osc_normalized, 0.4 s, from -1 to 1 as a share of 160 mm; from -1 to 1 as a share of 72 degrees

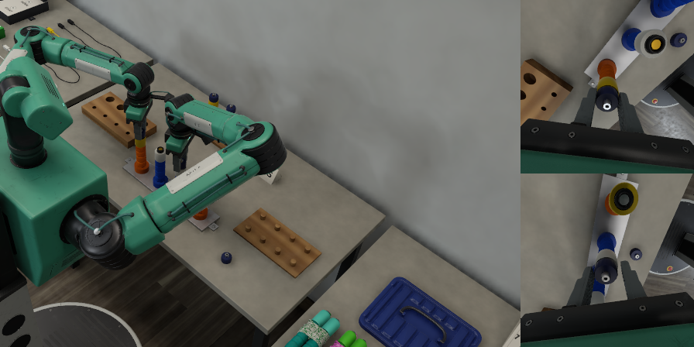R 497 -43 173, 0 0 -100, -92 -39 0, 39. L 499 137 174, 0 0 -100, -87 -49 0, 30. Base. Camera -439 -969 1477, 59 40 -71, 65 -75 12

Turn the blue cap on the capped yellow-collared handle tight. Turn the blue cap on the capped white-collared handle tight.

[0.000, -0.002, 0.003, 0.001, 0.000, -0.006, 0.29, 0.000, 0.000, 0.000, 0.000, -0.001, -0.003, 0.17, 0.000, 0.000, 0.000]
